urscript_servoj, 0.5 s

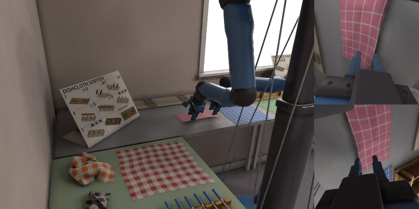R joints -56 -2 92 -21 -76 -32, 365 73 49, 43 1 -90, 90 1 43, 30. L joints -1 -26 110 -1 -57 -88, 364 213 38, 45 0 -89, -89 -1 -45, 30. Torso joints 787. Base. Camera -774 823 629, 87 -31 -38, -33 -94 0
servoj([-0.9852, -0.0282, 1.6009, -0.3688, -1.3273, -0.5553]) # right
rq_move(173) # right
servoj([-0.0207, -0.4616, 1.9189, -0.0155, -0.9883, -1.5367]) # left
rq_move(173) # left
set_torso([0.787])
set_base([0.000, 0.000, 0.0000])

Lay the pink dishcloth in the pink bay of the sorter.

servoj([-0.9068, 0.0650, 1.6233, -0.2329, -1.5187, -0.4648]) # right
servoj([0.0188, -0.4304, 1.9979, 0.0077, -1.1752, -1.5838]) # left
set_base([0.000, 0.000, 0.0002])
